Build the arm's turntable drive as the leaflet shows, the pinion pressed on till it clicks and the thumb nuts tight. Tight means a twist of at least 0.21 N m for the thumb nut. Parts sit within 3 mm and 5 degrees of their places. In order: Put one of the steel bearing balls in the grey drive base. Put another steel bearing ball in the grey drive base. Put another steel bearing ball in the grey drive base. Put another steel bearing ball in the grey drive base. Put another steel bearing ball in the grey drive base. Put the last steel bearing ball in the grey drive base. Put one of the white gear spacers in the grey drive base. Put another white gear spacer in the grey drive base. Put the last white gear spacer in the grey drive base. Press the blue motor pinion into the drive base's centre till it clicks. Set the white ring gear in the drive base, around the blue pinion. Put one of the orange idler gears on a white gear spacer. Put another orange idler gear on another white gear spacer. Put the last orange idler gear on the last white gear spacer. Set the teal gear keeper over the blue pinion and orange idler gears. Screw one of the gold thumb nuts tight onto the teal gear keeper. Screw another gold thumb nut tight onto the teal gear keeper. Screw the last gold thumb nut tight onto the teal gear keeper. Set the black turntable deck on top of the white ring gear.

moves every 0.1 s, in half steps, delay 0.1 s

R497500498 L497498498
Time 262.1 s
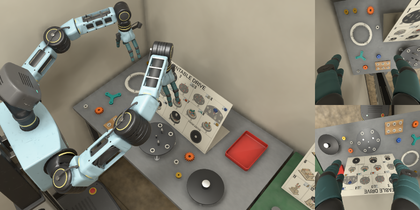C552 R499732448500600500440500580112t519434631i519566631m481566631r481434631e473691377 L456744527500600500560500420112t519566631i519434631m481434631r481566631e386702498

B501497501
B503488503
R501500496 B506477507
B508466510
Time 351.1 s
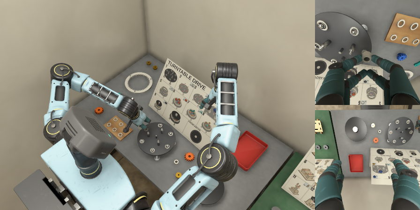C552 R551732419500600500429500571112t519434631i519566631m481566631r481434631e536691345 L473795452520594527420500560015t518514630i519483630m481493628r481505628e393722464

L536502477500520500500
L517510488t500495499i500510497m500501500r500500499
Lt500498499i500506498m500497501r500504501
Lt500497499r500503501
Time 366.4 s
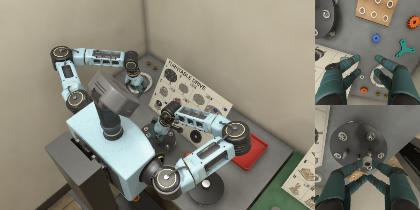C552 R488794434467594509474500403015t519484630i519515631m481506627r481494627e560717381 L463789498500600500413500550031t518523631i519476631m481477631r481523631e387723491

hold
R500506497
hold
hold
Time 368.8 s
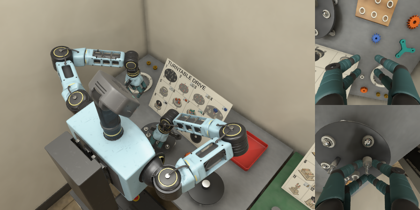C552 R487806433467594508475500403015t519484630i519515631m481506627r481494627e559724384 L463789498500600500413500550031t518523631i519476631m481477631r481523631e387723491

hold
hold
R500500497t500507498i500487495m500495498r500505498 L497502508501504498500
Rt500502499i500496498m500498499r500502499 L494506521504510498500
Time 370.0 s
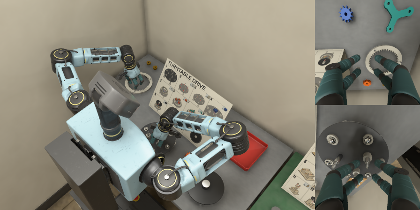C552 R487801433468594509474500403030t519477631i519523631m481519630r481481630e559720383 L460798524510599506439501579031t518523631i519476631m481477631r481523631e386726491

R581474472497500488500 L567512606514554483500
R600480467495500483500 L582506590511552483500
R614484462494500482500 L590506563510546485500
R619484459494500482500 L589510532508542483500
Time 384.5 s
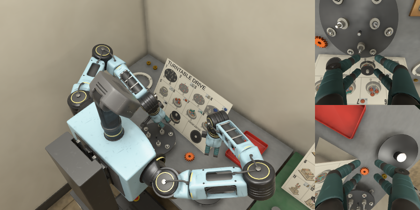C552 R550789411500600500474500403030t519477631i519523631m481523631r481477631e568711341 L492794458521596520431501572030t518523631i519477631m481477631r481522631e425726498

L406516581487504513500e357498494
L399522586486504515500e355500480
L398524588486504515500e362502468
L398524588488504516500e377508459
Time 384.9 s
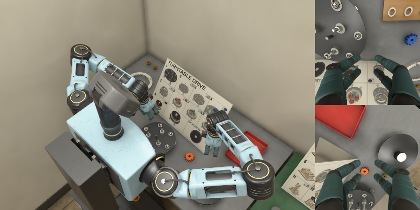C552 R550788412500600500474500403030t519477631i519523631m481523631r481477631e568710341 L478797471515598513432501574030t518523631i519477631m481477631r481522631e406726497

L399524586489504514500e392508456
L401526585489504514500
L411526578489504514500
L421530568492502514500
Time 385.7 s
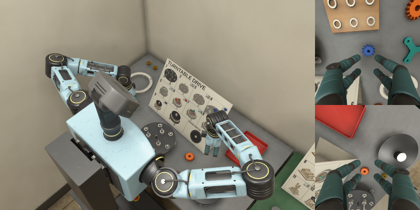C552 R550788412500600500474500403030t519477631i519523631m481523631r481477631e568711341 L452809494501600500435501576030t518523631i519477631m481477631r481522631e380729487

L497518500
hold
hold
hold
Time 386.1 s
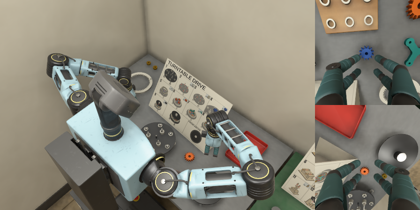C552 R550788412500600500474500403030t519477631i519523631m481523631r481477631e568711341 L452812495500600500435500576030t518523631i519477631m481477631r481522631e380729487

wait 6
L500498497
hold
hold
L501504498t500508500i500492500m500492500r500509500
L501508498
L502512497r500507500
L501514496500498500500
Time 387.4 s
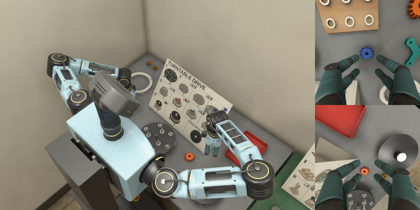C552 R550788412500600500474500403030t519477631i519523631m481523631r481477631e568711341 L452813495500600500435500576043t518530631i519471631m481471631r481529631e381729488

L500516497
L500516497
L500522497
L500526497
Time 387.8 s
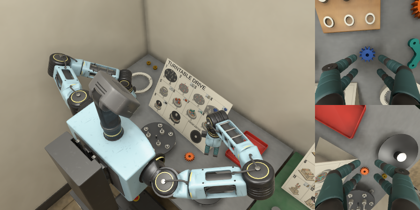C552 R550788412500600500474500403030t519477631i519523631m481523631r481477631e568711341 L452815494500600500435500576046t518531631i519469631m481469631r481531631e382730488

L500524497
L498518499
hold
hold
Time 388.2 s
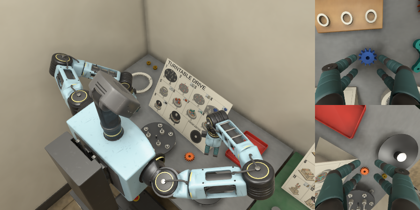C552 R550788412500600500474500403030t519477631i519523631m481523631r481477631e568711341 L452819494500600500435500576046t518531631i519469631m481469631r481531631e384731489

hold
hold
Lt500488500i500512500m500512500r500488500
hold
Lt500489500i500512500m500512500r500488500
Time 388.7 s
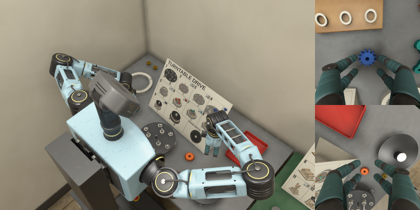C552 R550788412500600500474500403030t519477631i519523631m481523631r481477631e568711341 L452820494500600500435500576036t518525631i519474632m481474631r481526631e384731489

Lt500496498i500509497m500505498r500494498
Lt500488495i500522492m500515494r500485494
Lt500480491i500532485m500524488r500476487
Li500532485
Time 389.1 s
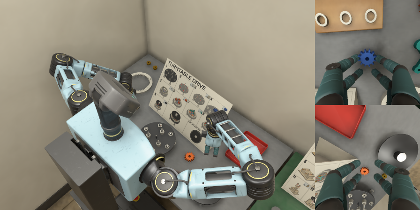C552 R550788412500600500474500403030t519477631i519523631m481523631r481477631e568711341 L452820494500600500435500576032t518524631i519476632m481484629r481515629e384731489

L500496497t500477491i500535484m500515492r500485492
L500492497t500478492
L501488498
L501480498
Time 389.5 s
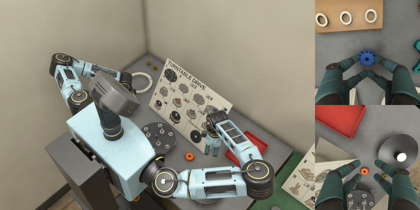C552 R550788412500600500474500403030t519477631i519523631m481523631r481477631e568711341 L452819494500600500435500576030t518522630i519476631m481494625r481505625e383731489

L498474499
L498470499
L498474499
L500480497
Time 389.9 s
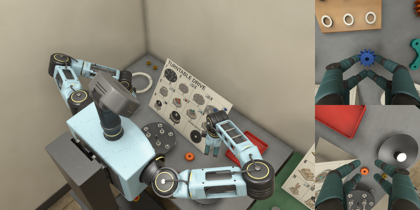C552 R550788412500600500474500403030t519477631i519523631m481523631r481477631e568711341 L452816494500600500435500576030t518522630i519476631m481494625r481505625e382730488

hold
hold
hold
hold
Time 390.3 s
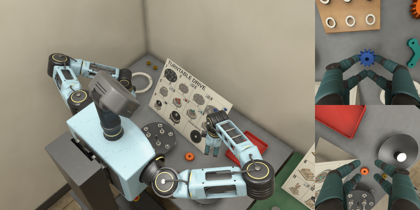C552 R550788412500600500474500403030t519477631i519523631m481523631r481477631e568711341 L452813494500600500435500576030t518522630i519476631m481494625r481505625e381730488

L505494491500504500500
L512486481500510500500
L528472464500520500500
L543458445500530500500e534488522
L558446426498540499500
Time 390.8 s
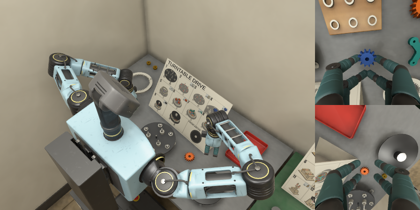C552 R550788412500600500474500403030t519477631i519523631m481523631r481477631e568711341 L455810490500600500440500580030t518522630i519476631m481494625r481505625e384729489

L567436415498546499500
L570432408498550499500
L574430406498552499500
L575434404498552499500e605472531
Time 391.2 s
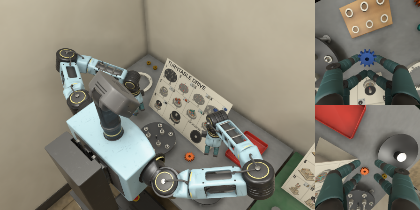C552 R550789412500600500474500403030t519477631i519523631m481523631r481477631e568710341 L464801478500600500460500592029t518522630i519476631m481494625r481505625e392727493

L578440401497552500500e620468528
L577456398497552500500e629472520
L580474395497552500500e639482510
L576500400497548498500e636496498
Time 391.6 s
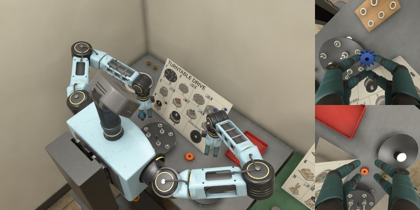C552 R550788412500600500474500403030t519477631i519523631m481523631r481477631e568710341 L479791460500600499493501600029t518522630i519476631m481494625r481505625e417721498

L572522409497544498500
L558534423497538498500
L544536441498532499500
L527532463498520499500
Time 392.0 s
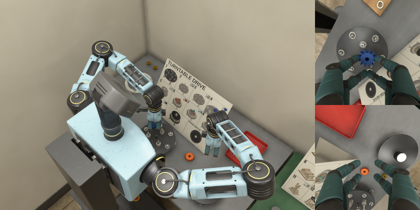C552 R550789411500600500474500403030t519477631i519523631m481523631r481477631e568711341 L489793446499600499516502599029t518522630i519476631m481494625r481505625e433722496

L512526481498510499500
L503518492
hold
hold
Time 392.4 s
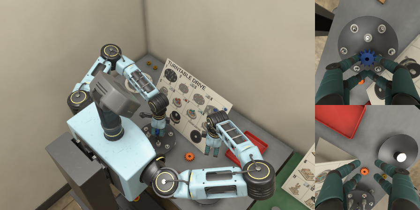C552 R550789411500600500474500403030t519477631i519523631m481523631r481477631e568711341 L492798441499600498525502597029t518522630i519476631m481494625r481505625e440725494

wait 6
L497500500
hold
hold
L497502500
L497506500t500479493i500535483
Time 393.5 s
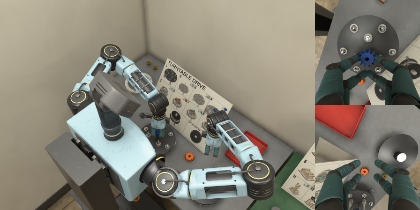C552 R550789411500600500474500403030t519477631i519523631m481523631r481477631e568711341 L492798441499600498525502597029t518522630i519476631m481494625r481505625e440725494

L497510500
L498510499
L498510499
L498512499
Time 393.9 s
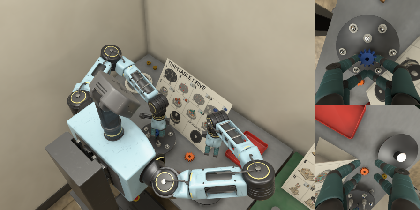C552 R550789411500600500474500403030t519477631i519523631m481523631r481477631e568711341 L492800441499600498525502597030t518522631i519477631m481494625r481505625e440726494

L498516499
L498518499
L498518499
L497516500
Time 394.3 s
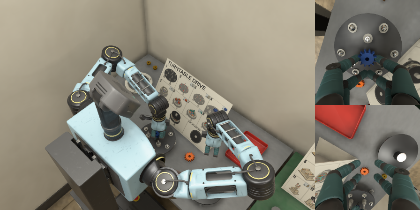C552 R550789411500600500474500403030t519477631i519523631m481523631r481477631e568711341 L492802441499600498525502597030t518522631i519477631m481494625r481505625e440727494

L497512500
hold
hold
hold
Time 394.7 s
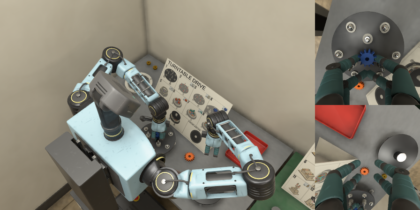C552 R550789411500600500474500403030t519477631i519523631m481523631r481477631e568711341 L492805441499600498525502597030t518522631i519476631m481494625r481505625e440728494

L498506499
L498512499
L498516499
L497516500
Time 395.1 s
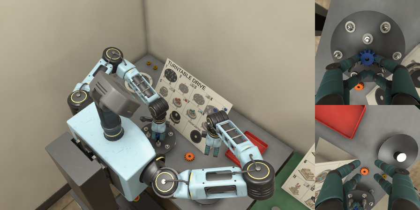C552 R550788411500600500474500403030t519477631i519523631m481523631r481477631e568711341 L492806441499600498525502597029t518522631i519477631m481494625r481505625e441729494

L497518500498502499500
L497520500
R499500502 Lt500478491i500534484
L497518500
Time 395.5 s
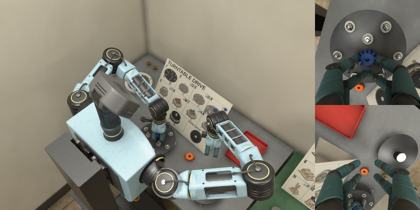C552 R550789411500600500474500403030t519477631i519523631m481523631r481477631e568711341 L492807441499600498526502597029t519522630i519477631m481494625r481505625e441729494

L497516500
L497514500500500497500
L497508500
L497502500
L497498500
L497494500
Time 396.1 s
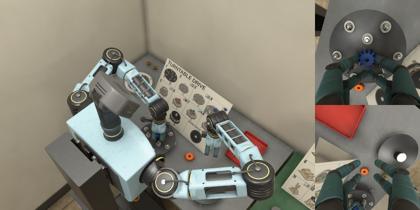C552 R550789411500600500474500403030t519477631i519523631m481523631r481477631e568711341 L492807441499600498526502597029t519521630i519476631m481494625r481505625e441730494

L497492500
L498490499
hold
hold
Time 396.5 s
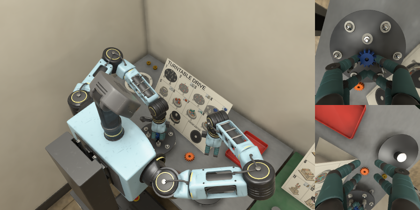C552 R550789412500600500474500403030t519477631i519523631m481523631r481477631e568711341 L492806441500600497526503597029t518521630i519476631m481494625r481505625e440729494

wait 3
L498494499t500489497i500519494m500507497r500493497
L498496499t500499500i500499500m500501500r500501500
Lt500502500i500498500m500498500r500502500
Lt500504500i500496500m500496500r500504500
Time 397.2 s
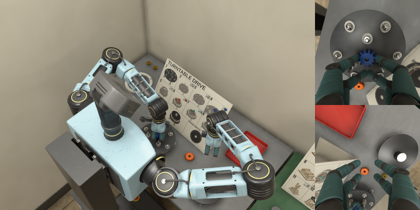C552 R550789412500600500474500403030t519477631i519523631m481523631r481477631e568711341 L492806441501600497526502597032t519523631i519474632m481493626r481507626e440729494

L497494500t500507500i500495499m500487502r500513502
L497492500t500507500i500495499m500484504r500516504
L497484500t500504500i500499499m500485504r500516504e500488500
L497474500t500500501i500501500m500489503r500511503e499480502
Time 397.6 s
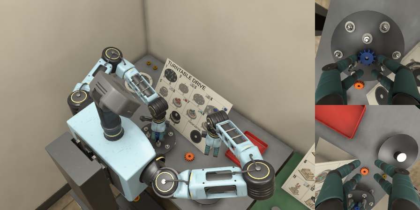C552 R550789411500600500474500403030t519477631i519523631m481523631r481477631e568711341 L492805441500600498526502597045t519530631i519469631m481481628r481519628e440729494

L493464512m500493502r500507502
L488460529r500504501
L477464558t500499500m500497501
L469472588502502501500
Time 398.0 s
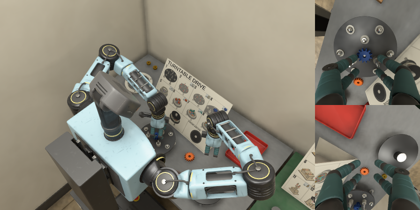C552 R550789411500600500474500403030t519477631i519523631m481523631r481477631e568711341 L491798446500600498526502597043t519529631i519471631m481472631r481528631e435724496

L461478612m500499500
L457480623502504501500
L454480629r500501500
L456480631502504501500e404492496
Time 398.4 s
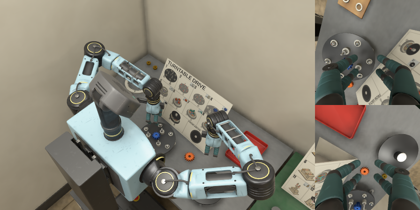C552 R550789412500600500474500403030t519477631i519523631m481523631r481477631e568711341 L486795463500600498527502596042t519529631i519471631m481471631r481528631e422723498

L456482631e421492491
L455488632
L455500632503502500500
L455510632503504500500
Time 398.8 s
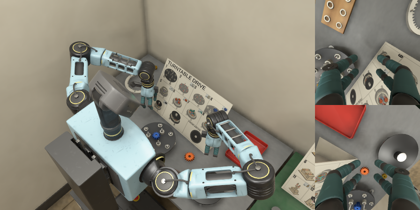C552 R550789412500600500474500403030t519477631i519523631m481523631r481477631e568710341 L478792488500600497529502596042t519529631i519471631m481471631r481529631e403723496

L454524629
L456534628
L457544626504502501500
L458548625504504501500e505512504
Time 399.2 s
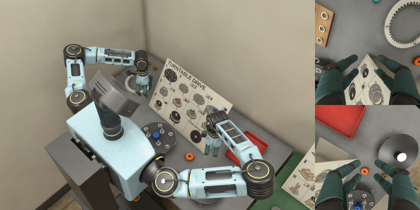C552 R550789412500600500474500403030t519477631i519523631m481523631r481477631e568710341 L473797508500600497530502595042t519529631i519471631m481471631r481529631e399724495

L457550623e516512505
L458550622e525512507
L459550618504502501500
L462546610
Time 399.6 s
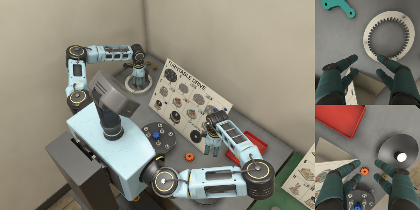C552 R550789412500600500474500403030t519477631i519523631m481523631r481477631e568710341 L466805529500600498532502595042t519529631i519471631m481471631r481529631e401727496

L468542592504504501500
L474538571
L485532544
L494528521
